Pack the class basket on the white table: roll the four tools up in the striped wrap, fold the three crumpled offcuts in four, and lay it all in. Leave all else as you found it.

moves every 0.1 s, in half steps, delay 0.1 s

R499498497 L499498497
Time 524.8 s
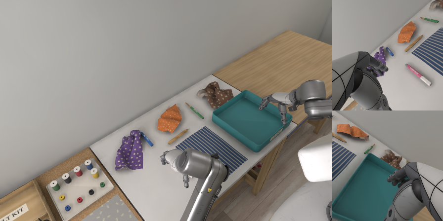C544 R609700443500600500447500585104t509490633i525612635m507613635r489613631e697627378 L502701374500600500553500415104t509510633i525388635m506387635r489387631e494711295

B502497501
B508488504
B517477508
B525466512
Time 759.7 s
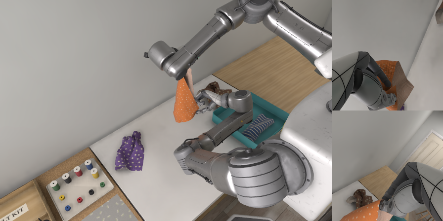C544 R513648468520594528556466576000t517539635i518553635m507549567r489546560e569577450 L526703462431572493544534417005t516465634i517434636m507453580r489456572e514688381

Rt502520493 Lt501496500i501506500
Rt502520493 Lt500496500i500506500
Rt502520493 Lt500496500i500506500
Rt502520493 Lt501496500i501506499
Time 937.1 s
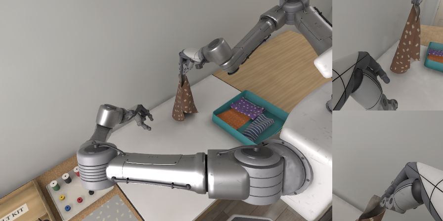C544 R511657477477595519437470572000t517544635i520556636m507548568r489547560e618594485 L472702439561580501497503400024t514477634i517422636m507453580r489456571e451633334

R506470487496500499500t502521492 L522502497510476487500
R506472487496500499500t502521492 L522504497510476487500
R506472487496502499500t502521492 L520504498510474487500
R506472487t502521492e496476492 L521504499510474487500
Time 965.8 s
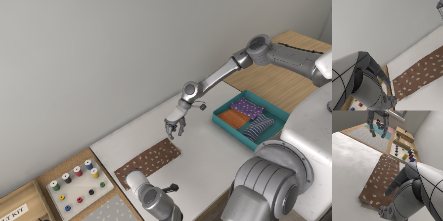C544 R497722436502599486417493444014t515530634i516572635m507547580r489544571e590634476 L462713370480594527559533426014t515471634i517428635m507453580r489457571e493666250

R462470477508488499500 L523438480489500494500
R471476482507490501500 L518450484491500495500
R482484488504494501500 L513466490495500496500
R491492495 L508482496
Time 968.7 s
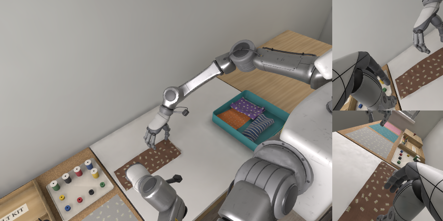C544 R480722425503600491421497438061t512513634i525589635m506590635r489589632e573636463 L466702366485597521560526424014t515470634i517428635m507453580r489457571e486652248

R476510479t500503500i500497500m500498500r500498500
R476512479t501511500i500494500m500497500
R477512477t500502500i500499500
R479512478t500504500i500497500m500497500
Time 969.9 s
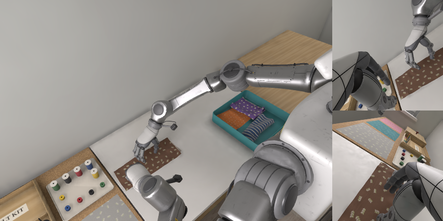C544 R468733415503600491421497438055t513515634i525586635m506586635r489587632e563648447 L466702366485597521560526424014t515470634i517428635m507453580r489457571e486652248

R496516492
R497516495
R500514497
R501512498
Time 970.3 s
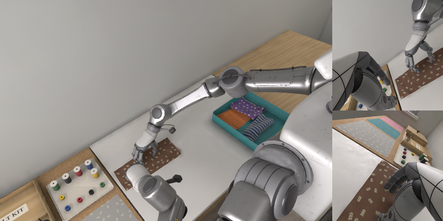C544 R467736414503600491421496438055t513515634i525586635m506586635r489587632e562652443 L466702366485597521560526424014t515470634i517428635m507453580r489457571e486652248

R503512500
R503510500
R504510498
R503510500
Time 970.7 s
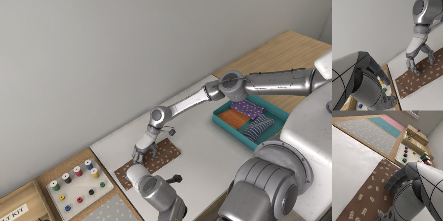C544 R467739414503600491421496438055t513515634i525586635m506586635r489587632e562655441 L466702366485597521560526424014t515470634i517428635m507453580r489457571e486652248

R506510499
R506510499
R504512501
hold
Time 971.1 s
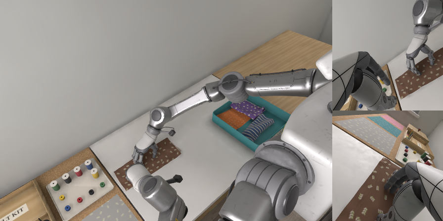C544 R467739414503600491421497438055t513515634i525586635m506586635r489587632e561655440 L466702366485597521560526424014t515470634i517428635m507453580r489457571e486652248

hold
Rt500502501i500498500m500498500r500498500
Rt501505500i500495500m500495500r500495500
Rr500495500
Ri500495500m500495500r500495500
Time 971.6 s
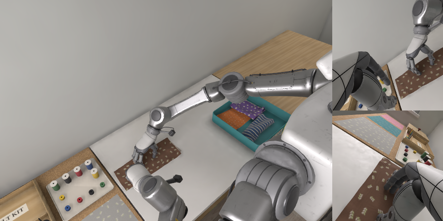C544 R467739415504600492421498439050t513517634i525582635m507583635r489583632e561655440 L466702366485597521560526424014t515470634i517428635m507453580r489457571e486652249

R504510498i500495500m500496500r500494500
R505510497499500502500t501504501i500495500m500496501r500494500
Ri500495500m500496501r500494500
Rt500500501i500495500m500496500r500494500
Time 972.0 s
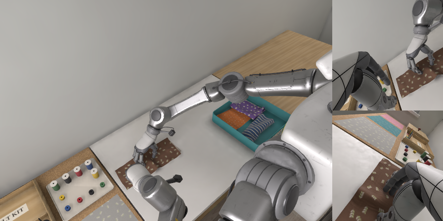C544 R467739415504600492421498439044t513517634i525576635m507578635r489576632e561655440 L466702366485597521560526424014t515470634i517428635m507453580r489457571e486652248

Ri500495500m500495500r500494500
Ri500495500m500495500r500494500
Ri500495500m500495500r500494500
Ri500495500m500495500r500494500
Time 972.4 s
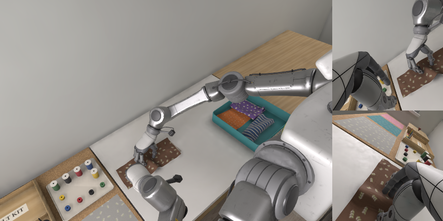C544 R467739414504600492421498439038t513517634i525570635m507573635r489569632e561655440 L466702366485597521560526424014t515470634i517428635m507453580r489457571e486652248

Ri500495500m500496500r500494500
Ri500495500m500496500r500494500
Ri500495500m500496501r500494500
Ri500495500m500496501r500494500
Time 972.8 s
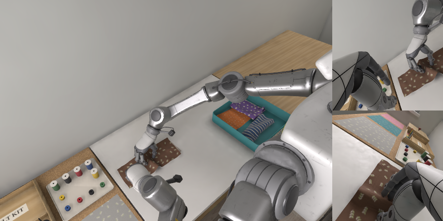C544 R467739415504600492421498439033t513517634i525565636m507568635r489562632e561654440 L466702366485597521560526424014t515470634i517428635m507453580r489457571e486652248

Ri500495500m500496501r500494499
Ri500494500m500495500r500494499
R506512499i500494500m500495500r500494500
Ri500494499m500495500
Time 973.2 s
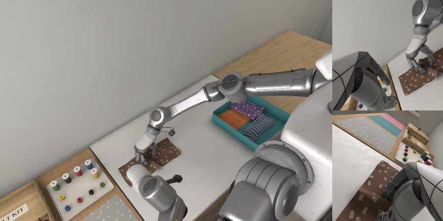C544 R467739414504600492421498438027t513517634i525558636m507562635r489555631e561655440 L466702366485597521560526424014t515470634i517428635m507453580r489457571e486652248

Ri500494499m500496501
Ri500495499m500496501
Rm500496501
Rm500496501
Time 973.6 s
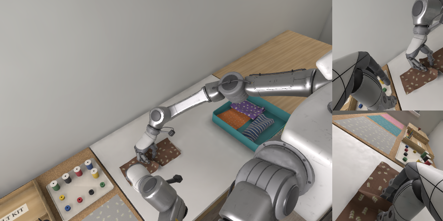C544 R467739414504600492421498439020t513517634i525552635m506555635r489552632e561655440 L466702366485597521560526424014t515470634i517428635m507453580r489457571e486652248

Rt502510500m500501501
Rt503525496i498492497m500498499
Rt504538490i496486493m499495496
Rt505542486i495483491m499490495
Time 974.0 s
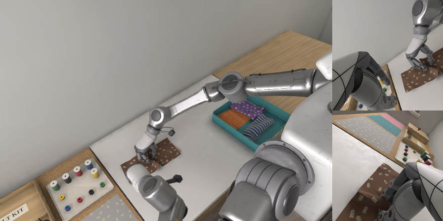C544 R467739415504600492421498439004t515529633i524547633m506551634r489552632e561655440 L466702366485597521560526424014t515470634i517428635m507453580r489457571e486652249

Rt503532488
Rt503531488
Rt503532487m500491496
Rt503532487
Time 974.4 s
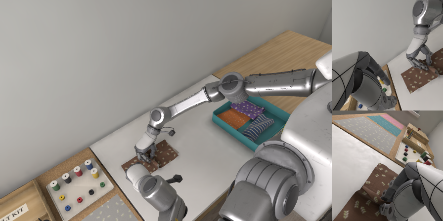C544 R467739415503600492421497439000t516533633i523548633m505550633r489552632e561655440 L466702366485597521560526424014t515470634i517428635m507453580r489457571e486652248

Rt503532487
Rt504533487
Rt504533487
Rt503531488i496485492m498492496
R507508498t503528490i497487493m498493497
R507504498t503526491i497488494m498494497
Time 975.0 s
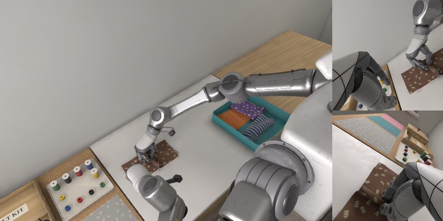C544 R467739415503600491421497439000t516533633i524548633m508549634r489552632e561655440 L466702366485597521560526424014t515470634i517428635m507453580r489457571e486652248

R507498498t502524492i497489495
R507490498t502523493m498494498
R506482499t502522493i497490495
R507476501t502523493
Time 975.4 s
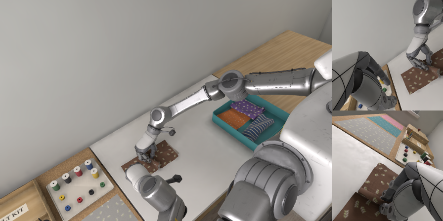C544 R467737414503600491421497438000t516534634i526547633m507550635r489552632e562653442 L465702366485597521560526424014t515470634i517428635m507453580r489457571e486652248

R507474501t502522493i496492496
R507472501t502522493m499494496
R506470499t502521493
R506466499t502521493i499489495
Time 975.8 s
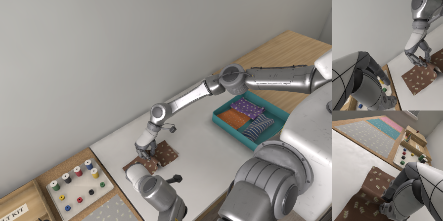C544 R468732415503600491421497439000t516534634i521550634m507550635r489552632e562648446 L466702366485597521560526424014t515470634i517428635m507453580r489457571e486652248

R506462499t502521493
R506458499t502520493
R506458499t502520493i495492496
R506458499t502520493
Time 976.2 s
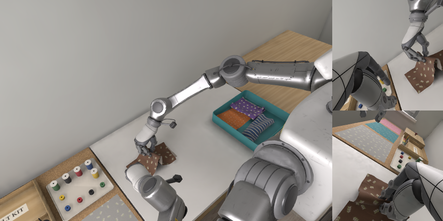C544 R468724415503600491421497439000t516535634i526548634m507551635r489552632e563640450 L466702366485597521560526424014t515470634i517428635m507453580r489457571e486652248

R506458499t502520493
R506458499t502520493i498489495
R506458499t502520493
R509458502t502520493
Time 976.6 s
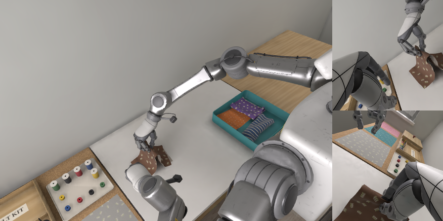C544 R469716415503600491421497439000t516535634i524549634m507551635r489552632e563633454 L466702366485597521560526424014t515470634i517428635m507453580r489457571e486652248

R513458503t502520493
R519458505t502520493
R525460507t502520493
R531462509t502520493
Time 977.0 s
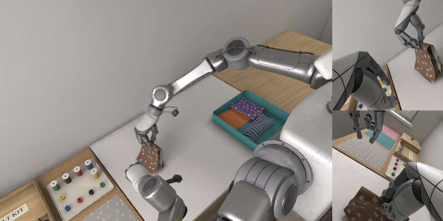C544 R473707416503600491421497439000t516535634i525549634m507551635r489552632e566625458 L466702366485597521560526424014t515470634i517428635m507453580r489457571e486652248

R533462510t502520493
R534462512t502520493
R536464513498498499500t502520493
R537468514t502520493
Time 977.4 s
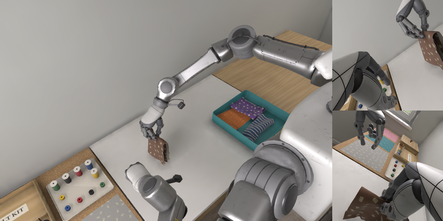C544 R480699418503600491422497438000t516535634i525549634m507551635r489552632e571617464 L466702366485597521560526424014t515470634i517428635m507453580r489457571e486652248

R542474515t502520493
R548482517t502520493
R552490521t502520493
R554492522t502520493
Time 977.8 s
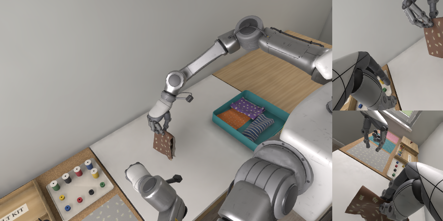C544 R488696422503600491422497438000t516535634i525549634m507551635r489552632e579611470 L466702366485597521560526424014t515470634i517428635m507453580r489457571e486652248

R553494519t502520493
R553494519t502520493
R555494521t502520493
R554494522500500500500t502520493
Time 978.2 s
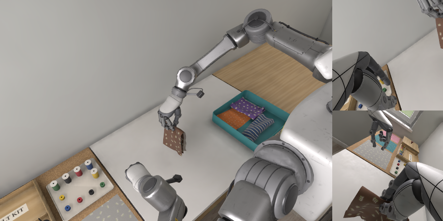C544 R499695426503600491422496438000t516535634i525549634m507551635r489552632e588608476 L466702366485597521560526424014t515470634i517428635m507453580r489457571e486652248

R554494522t502520493
R554494522t502520493
R554494522t502520493
R554494522t502520493
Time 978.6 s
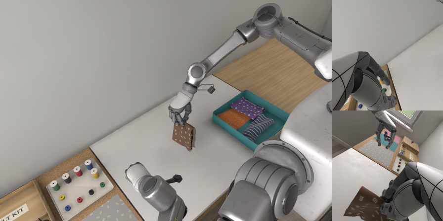C544 R510694431502600491422496438000t516535634i525549634m507551635r489552632e598606481 L466702366485597521560526424014t515470634i517428635m507453580r489457571e486652248

R555494521t502520493
R553494519t502520493
R548496517t502520493
R540496517t502520493
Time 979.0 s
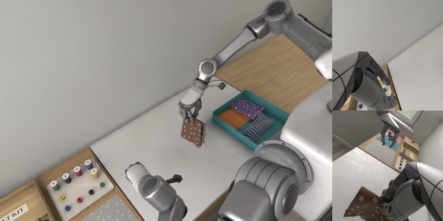C544 R521693436502600491422496438000t516535634i525549634m507551635r489552632e608604484 L466702366485597521560526424014t515470634i517428635m507453580r489457571e486652248

R528496512t502520493
R516496505t502520493
R509498502t502520493
Rt502520493
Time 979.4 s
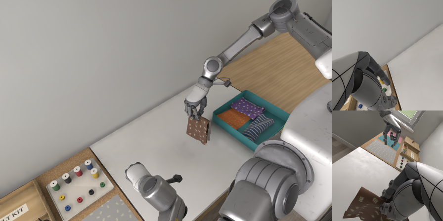C544 R524693437503600491422496438000t516535634i525549634m507551635r489552632e612603485 L465702366485597521560526424014t515470634i517428635m507453580r489457571e486652248

Rt502520493
Rt502520493
Rt502520493
Rt502520493
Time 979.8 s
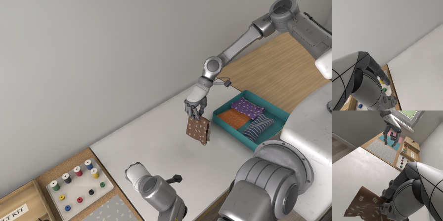C544 R524693437503600491422497438000t516535634i525549634m507551635r489552632e612604485 L466702366485597521560526424014t515470634i517428635m507453580r489457571e486652248

Rt502520493
Rt502520493
Rt502520493
Rt502520493
R504498501t502520493
R508500503t502520493
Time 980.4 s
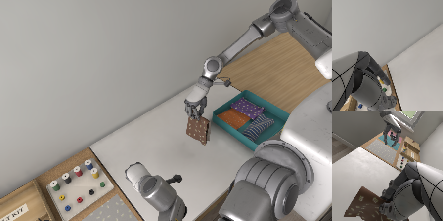C544 R524693437503600491422497438000t516535634i525549634m507551635r489552632e612603485 L466702366485597521560526424014t515470634i517428635m507453580r489457571e486652248

R518502509t502520493
R528502517t502520493
R534504522t502520493
R539506525t502520493
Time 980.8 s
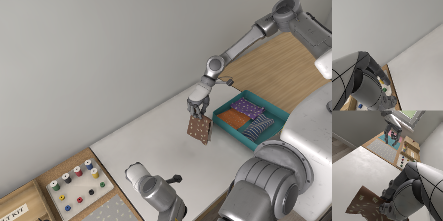C544 R530694441503600491422496438000t516535634i525549634m507551635r489552632e617604487 L466702366485597521560526424014t515470634i517428635m507453580r489457571e486652248

R540506527t502520493
R539504528t502520493
R539504528t502520493
R539504525t502520493
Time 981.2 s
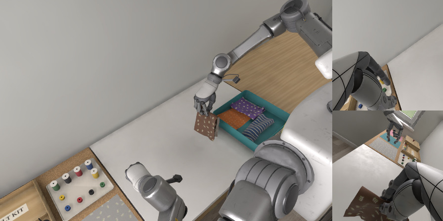C544 R537695447503600491422496438000t516535634i525549634m507551635r489552632e626606488 L466702366485597521560526424014t515470634i517428635m507453580r489457571e486652248

R539506525t502520493
R539508525t502520493
R534510525t502520493
R529512521499500502500t502520493
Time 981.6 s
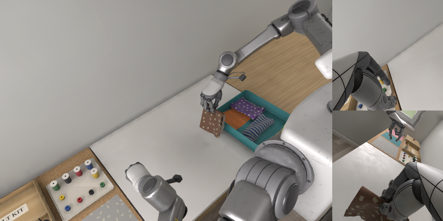C544 R544697452503600491422496438000t516535634i525549634m507551635r489552632e634608489 L466702366485597521560526424014t515470634i517428635m507453580r489457571e486652248

R526518518t502520493
R523522516498500503500t502520493
R522522515498500503500t502520493
R522518515498500503500t502520493
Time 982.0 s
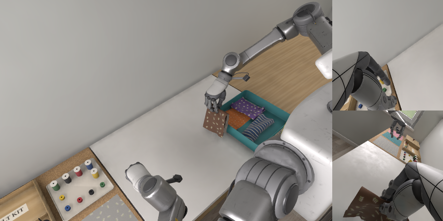C544 R548701456501599489422494438000t516535634i525549634m507551635r489552632e641613489 L466702366485597521560526424014t515470634i517428635m507453580r489457571e486652248

R524516514496500505500t502520493
R525514517496500505500t502520493
R526512518496500505500t502520493
R526512518496500505500t502520493
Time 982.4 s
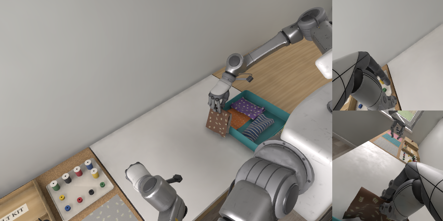C544 R554705460497599486422489438000t516535634i525549634m507551635r489552632e647618489 L466702366485597521560526424014t515470634i517428635m507453580r489457571e486652248

R526510518496500505500t502520493
R526510518498500503500t502520493
R526510518498500503500t502520493
R526512518496500505500t502520493
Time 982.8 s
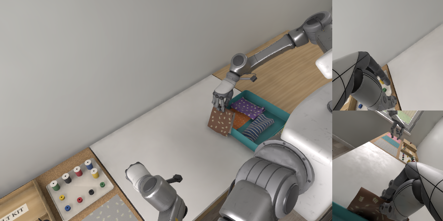C544 R558707463495599484422486439000t516535634i525549634m507551635r489552632e654621488 L466702366485597521560526424014t515470634i517428635m507453580r489457571e486652248

R526512518498500506500t502520493
R526512518496500505500t502520493
R525512517498500503500t502520493
R523514516498500503500t502520493
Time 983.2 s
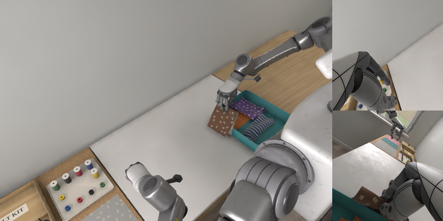C544 R563710467491598482423482439000t516535634i525549634m507551635r489552632e660625487 L466702366485597521560526424014t515470634i517428635m507453580r489457571e486652248

R523514516496500505500t502520493
R523514516t502520493
R523512516498500503500t502520493
R523512516498500503500t502520493
